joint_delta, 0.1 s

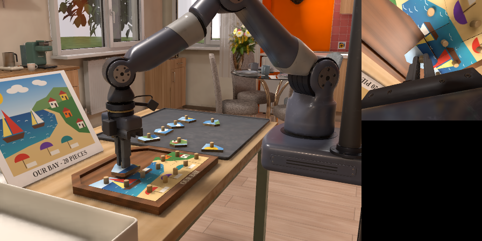R joints -48 57 61 0 62 -22, 443 423 51, -1 -1 -100, -94 34 1, 11. Torso joints 505. Base. Camera -79 1138 376, 44 -87 -24, -89 -45 0

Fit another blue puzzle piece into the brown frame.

R499500500496498503489 B500500500
